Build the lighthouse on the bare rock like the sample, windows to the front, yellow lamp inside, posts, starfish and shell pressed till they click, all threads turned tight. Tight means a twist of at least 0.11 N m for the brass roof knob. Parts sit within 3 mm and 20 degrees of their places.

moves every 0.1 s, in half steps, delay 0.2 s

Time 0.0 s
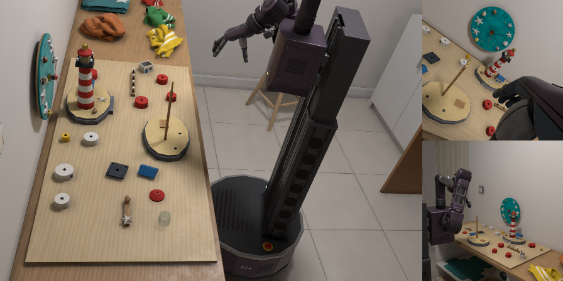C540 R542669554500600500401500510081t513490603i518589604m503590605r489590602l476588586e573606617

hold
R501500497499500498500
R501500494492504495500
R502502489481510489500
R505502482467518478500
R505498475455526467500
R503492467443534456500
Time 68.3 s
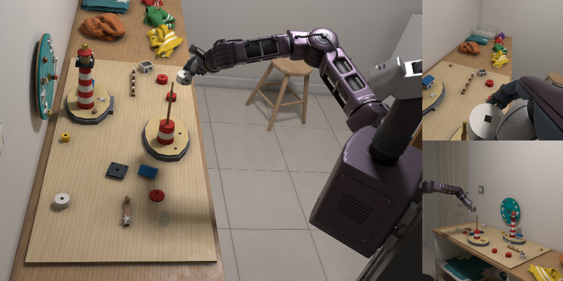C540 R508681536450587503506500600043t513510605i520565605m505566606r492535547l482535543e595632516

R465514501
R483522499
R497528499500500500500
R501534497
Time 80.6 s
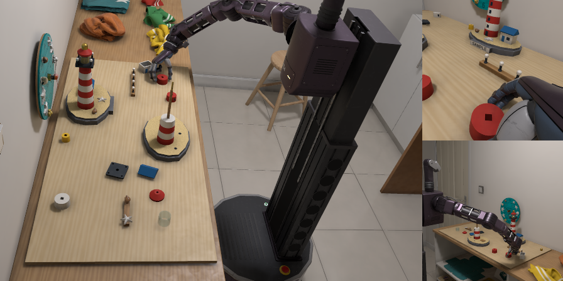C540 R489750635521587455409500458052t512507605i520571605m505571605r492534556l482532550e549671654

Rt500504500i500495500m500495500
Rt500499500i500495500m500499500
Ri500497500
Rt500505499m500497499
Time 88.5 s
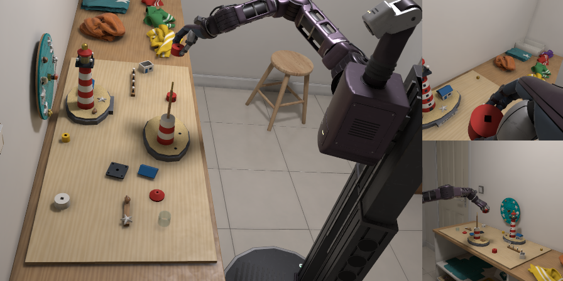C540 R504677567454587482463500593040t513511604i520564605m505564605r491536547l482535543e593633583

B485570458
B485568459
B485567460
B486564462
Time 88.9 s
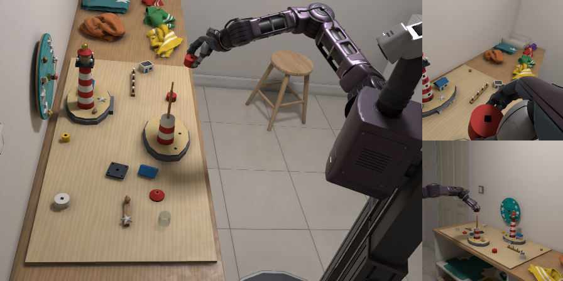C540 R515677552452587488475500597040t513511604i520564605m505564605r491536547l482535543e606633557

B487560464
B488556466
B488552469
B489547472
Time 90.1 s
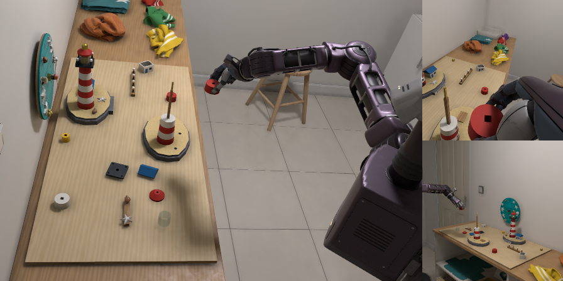C540 R530677522450587499497500600040t513511604i520564605m505564605r491536547l482535543e619633508

hold
hold
hold
R490498499500504500500t502513498
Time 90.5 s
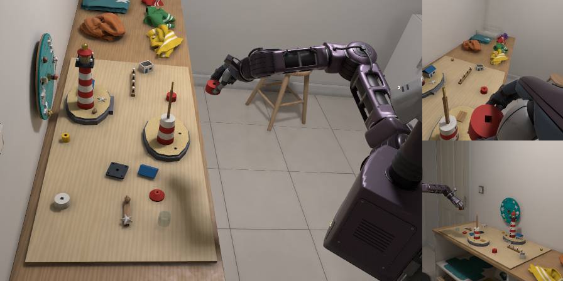C540 R530678523450587499498500600040t511512604i520564605m505564605r491536547l482535543e620633507

R477502508500508500500
R452508522500516500500
R430510531500524500500
R419512536500528500500
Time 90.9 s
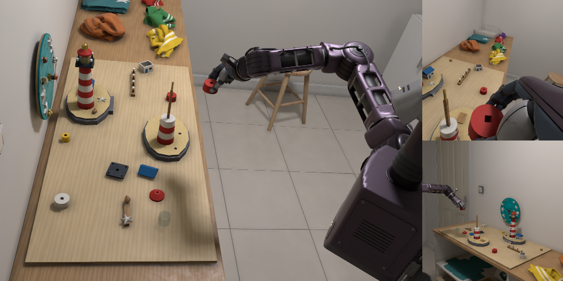C540 R526678525450587501503500600040t512512604i520564605m505564605r491536547l482535543e614633506

R419510533503526501500e396512460
R438508526503522501500
R460504516501514502500
R483500506501508502500
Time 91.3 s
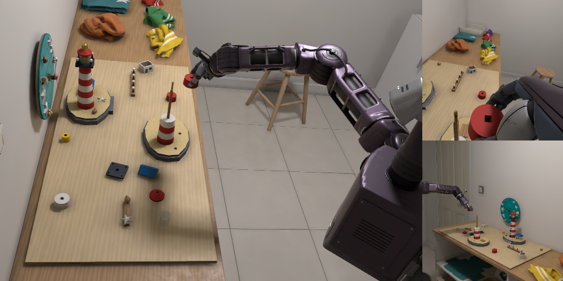C540 R512680531451587509519500598040t512512604i520564605m505564605r491536547l482535543e599635501

hold
hold
hold
hold
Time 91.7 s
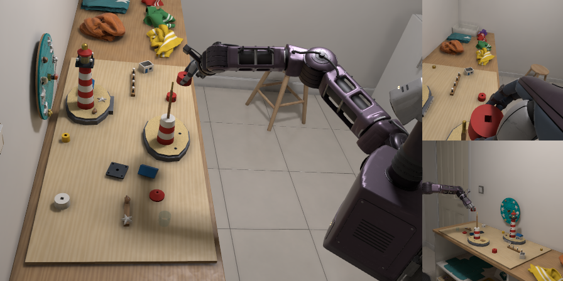C540 R508681533451587512524500597040t512512604i520564605m505564605r491536547l482535543e591637497

hold
R489500502
R476502506499500498500
R462506511500500496500
R457508511500502496500
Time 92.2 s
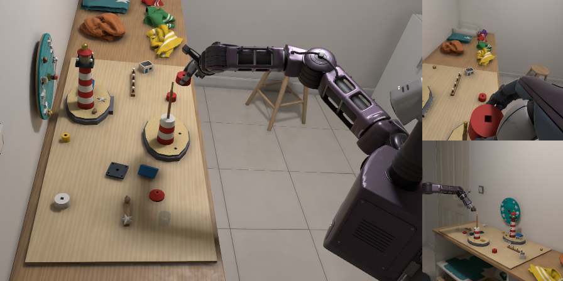C540 R506681534452587512524500597040t512512604i520564605m505564605r491536547l482535543e589638496

R468516506501502497500
R487522501
R497530499
R502536499
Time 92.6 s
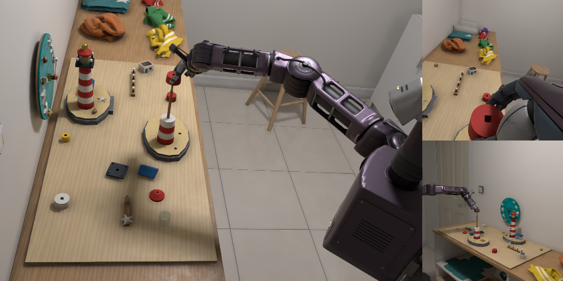C540 R500684536454588512524500597040t512512604i520564605m505564605r491536547l482535543e581642490

R501540497
R500544496
R500554496
R502566496
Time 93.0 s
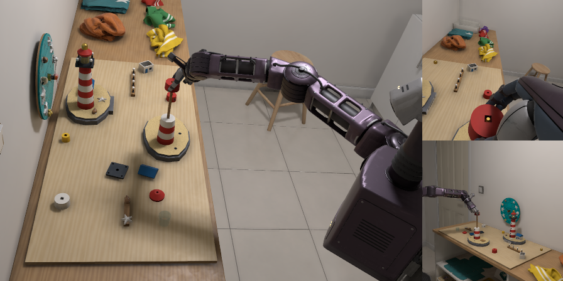C540 R500692536454588512524500597040t512512604i520564605m505564605r491536547l482535543e580647490

R502578496e490536492
R501584497
R501580497
R501574497
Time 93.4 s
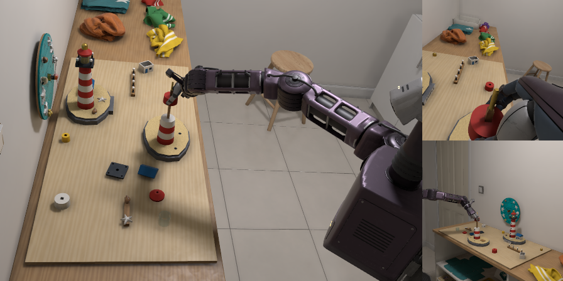C540 R500705536454588512524500597040t512512604i520564605m505564605r491536547l482535543e579652490

R501556497
R502536496t502510499i499496499m500494498
R502516496t501503500i500499500m500498500
Rt500499500i500501500m500501500
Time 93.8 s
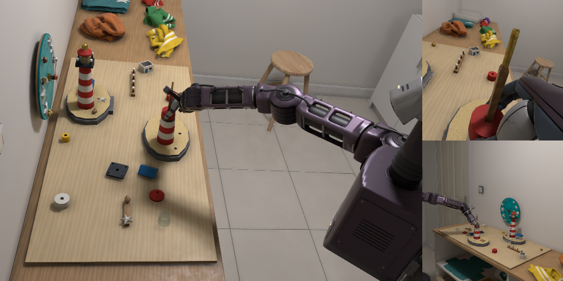C540 R500719536454588512524500597040t512512604i520564605m505564605r491536547l482535543e576661486

Rt499497500i500503500m500503500
Rt499495500i500505500m500505500
Rt499491500i500511500m500511500r500500501l500498502
Rt500495500i500509500m500509500r500498505l500499502
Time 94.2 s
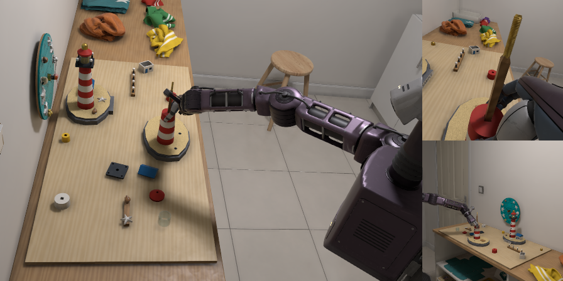C540 R500720536454588512524500597045t513509604i520566605m505566605r491536547l482535543e576663485

Ri500505500m500505500r500499504l500499504
hold
Rr500500502l501498503
Rl501499503
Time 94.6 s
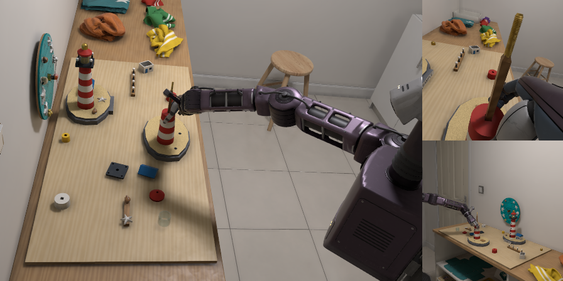C540 R500720536454588512524500597060t513503605i520575606m505575606r491535552l481534547e576663485

Rr500500502
Rr500500502
Rl500500501
R505494497r500500501
R511486495r500500501
R524474494500498500500
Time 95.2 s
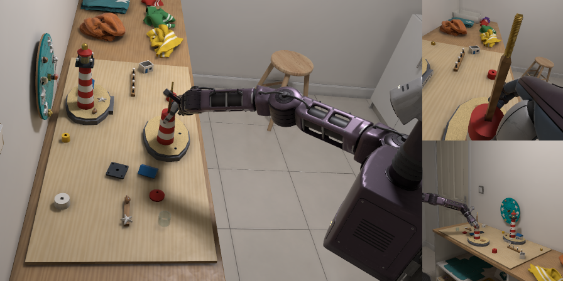C540 R500720536454588512524500597060t513503604i520575606m505575606r491534554l482533550e576663485

R541458493499496498500
R552442500500490500500e568440561
R558428508500480500500e584434560
R560418519498470501500t500503500m500499500e594436556
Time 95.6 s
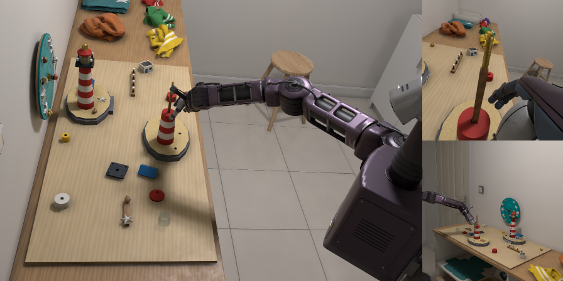C540 R507713536454588511521499598060t513503604i520575606m505575606r491534555l482533550e586654495

R560412526498464501500t500508500i499497500m500496499r500500499l500500499
R557412530499462503500t500502500i499500500m500499500r500499500l501500500
R555412529501462502500t500499500i500499500
R552416526501464502500m500501500r500500501
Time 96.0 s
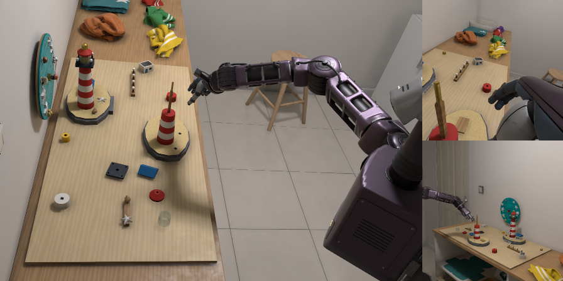C540 R517699539452588501503500600053t513508605i520574606m505573605r491534555l482533550e600645503

R546426523500466500500
R535442518498474501500
R525460513498482501500
R513478506500490500500
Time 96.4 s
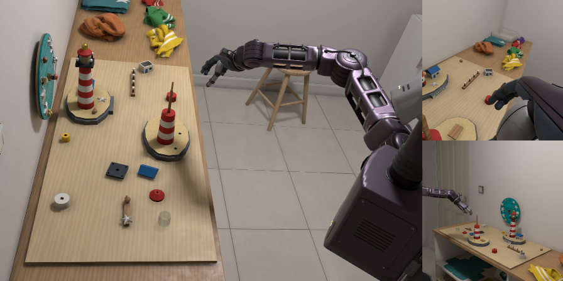C540 R527682545452587489477500597056t513505605i520574606m505574605r492534556l483533550e619639508

R506490501
hold
hold
hold
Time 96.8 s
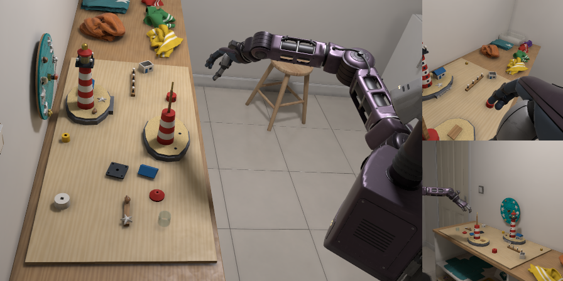C540 R529679546453587487473500596056t513505605i520574606m505574605r492534556l483533550e621638508

B501497505
B501493513
B502489523
B503484532
B505479541
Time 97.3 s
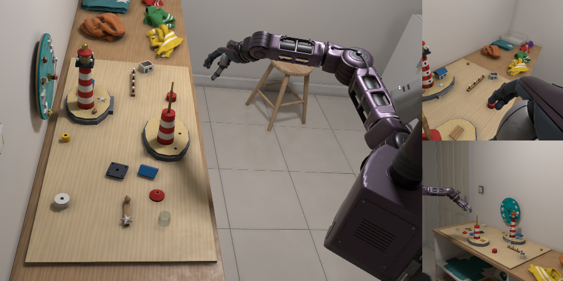C540 R527679545453587486472500596056t513505605i520574606m505574605r492534556l483533550e619638509

B506475549
B507472557
B507469563
B508466568
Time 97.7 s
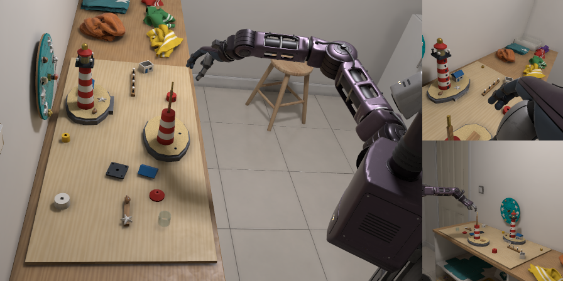C540 R510679540455587480458500591056t513505605i520574606m505574605r492534556l483533550e604638518

B509463574
R501498497 B510461578
B510461580
B511460581
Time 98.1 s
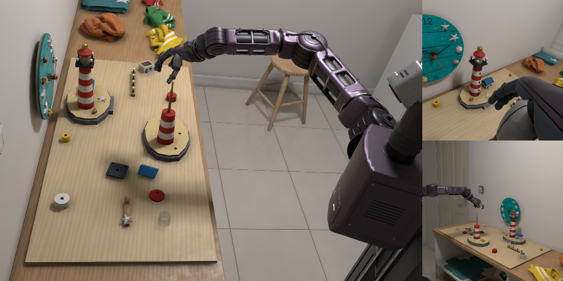C540 R485679527461587471440500580056t513505605i520574606m505574605r492534556l483533550e581638526

B511460582
B511460582
B510461579
B509462575
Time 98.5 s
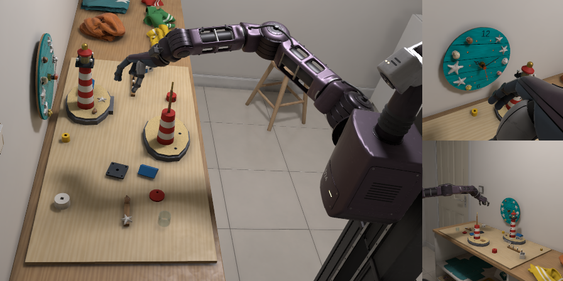C540 R460679506469587462422500563056t513505605i520574606m505574605r492534556l483533550e554638529

B508465571
B508467567
B508470560
B507474553
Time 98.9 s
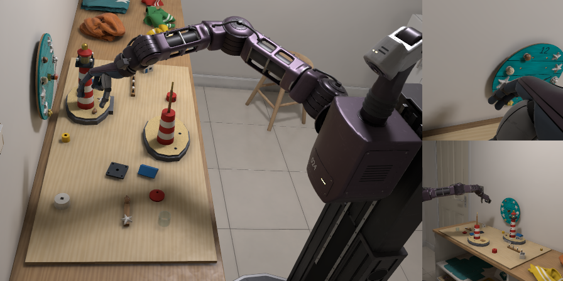C540 R443679483478587456410500544056t513505605i520574606m505574605r492534556l483533550e530638526

B505478546
B504481538
B503485529
B502490519
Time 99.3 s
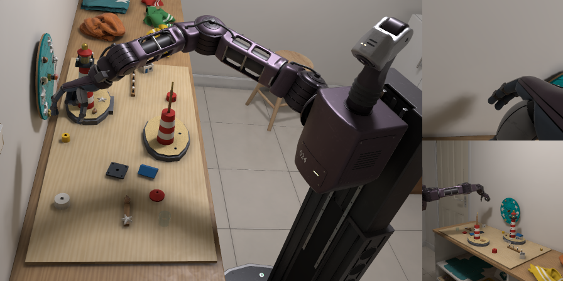C540 R434680464486587453405500530056t513505605i520574606m505574605r492534556l483533550e515638521

B500495509
hold
hold
hold
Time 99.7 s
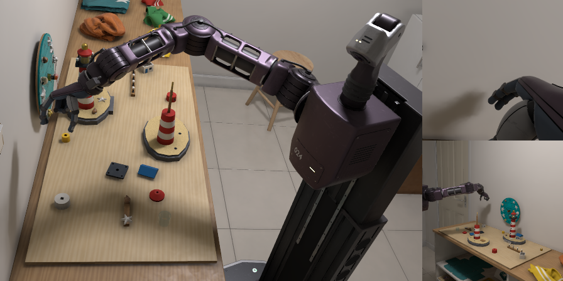C540 R432680459488587453403500525056t513505605i520574606m505574605r492534556l483533550e511638519

hold
hold
hold
hold
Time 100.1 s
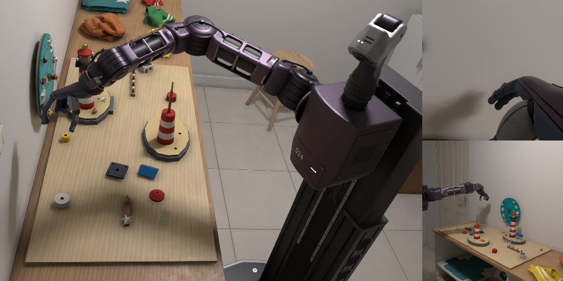C540 R432679459488587453403500525056t513505605i520574606m505574605r492534556l483533550e511638519

R503510501
R504528502500498500500
R502556506500494500500
R502580511500492500500
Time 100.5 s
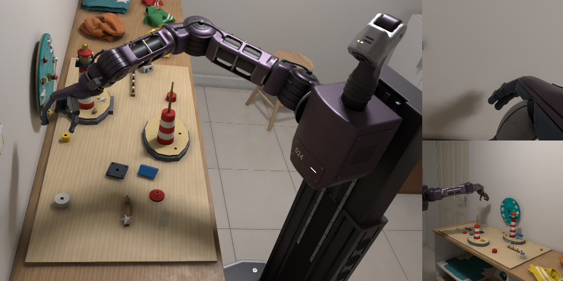C540 R432681459488587453403500525056t513505605i520574606m505574605r492534556l483533550e511639519

R501600513500492500500
R501612513498492501500e494548499
R501618513498490501500e496546493
R501618513498490501500
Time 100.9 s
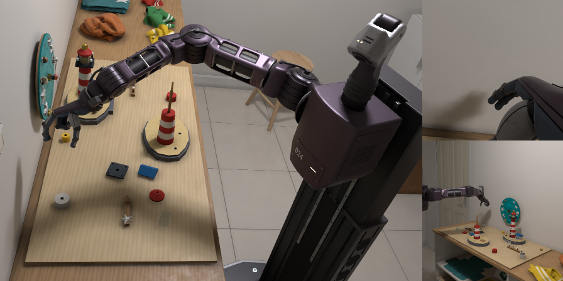C540 R432700461491587452402500519056t513505605i520574606m505574605r492534556l483533550e510648520

R503618515500490500500
R503614515500490500500
R501608513500492500500
R500596512500494500500
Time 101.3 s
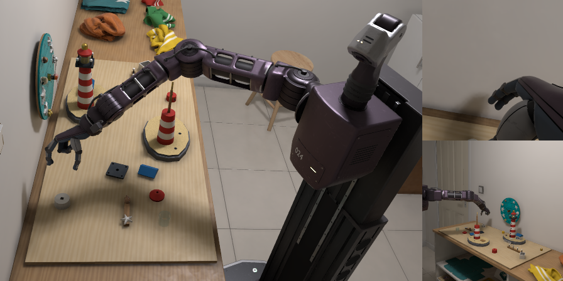C540 R432724464494587451401500512056t513505605i520574606m505574605r492534556l483533550e509659517

R501570509501494502500
R502544506
R502520503
R504506500
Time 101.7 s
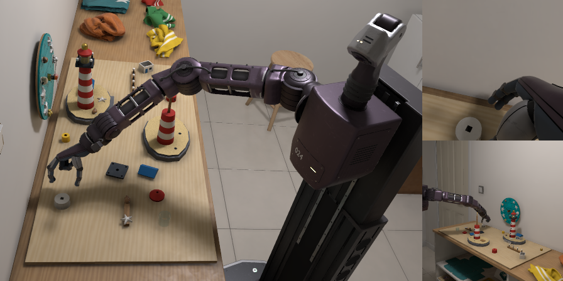C540 R432738466496587451400500508056t513505605i520574606m505574605r492534556l483533550e509667513

hold
hold
hold
R501506487
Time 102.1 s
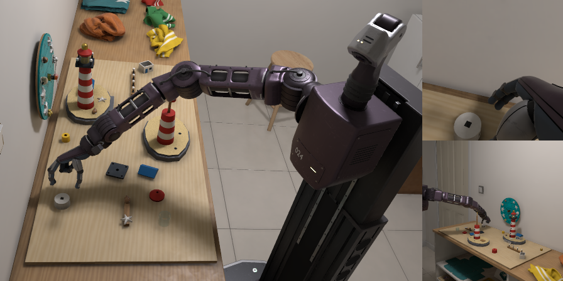C540 R432740466496587451400500508056t513505605i520574606m505574605r492534556l483533550e510670512

R501516476
R500530464
R499538462t500503500i500497500m500497500
R499538472498500501500t500505500i500499500m500498500r500500499
R501532487t500502500i500497500m500497500r500500499
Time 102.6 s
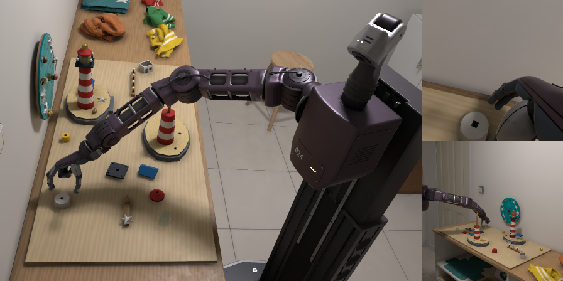C540 R432743463496587451400500508056t513505605i520574606m505574605r492534556l483533550e509673508

R503518498500500500500t500504500m500498500
Rt500499500m500499500r500500501
hold
Rt500504500i500496500m500495500
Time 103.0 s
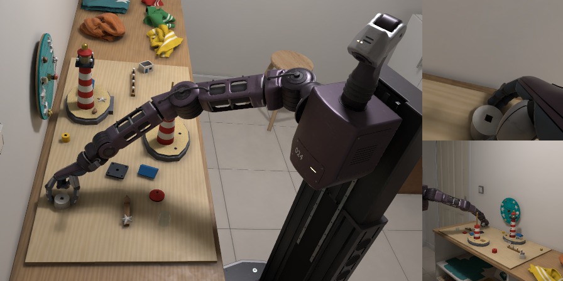C540 R431750459496587450400500508049t513509605i520571606m505571605r492534555l483533550e511680502

hold
Ri500496500m500495500
Rt500504500i500495500m500495500
Rt500504500i500495500m500495500
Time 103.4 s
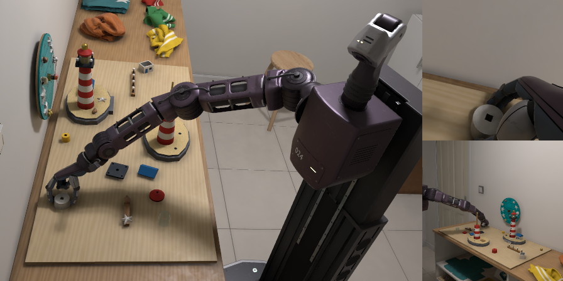C540 R431750459496587450400500508043t513512605i520568606m505567605r492534556l483533550e511680501

Rt500499500i500494500m500501500
Rt500502500i500498500m500499500
Rt500507499i500498499m500497499r500500499l500500499
Rt500513498i499496499m500494499r500500497l500500498
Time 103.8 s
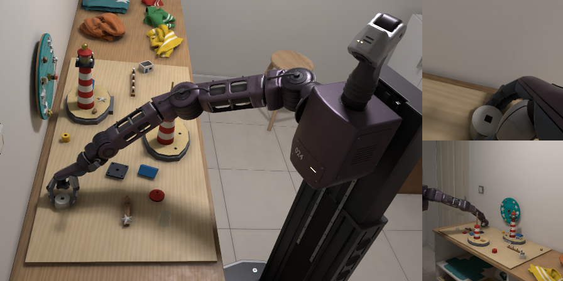C540 R431750459496587450400500508039t513512605i520563606m505564606r492534556l483533550e511680501

Rt500510499i499496499m500496499
Ri499495499m500495499r500500498l501500498
Rt501509499r500500498l501500498
Rr500500498
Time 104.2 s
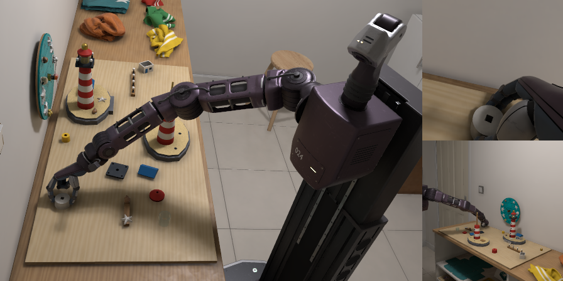C540 R431750459496587450400500508037t513514605i520563605m505564605r492534553l482533548e511680501

Rr500500498l500500498
hold
Rr500500498l500500498
R502490499
R502478499
R504460500r500501498l500501499e486446519
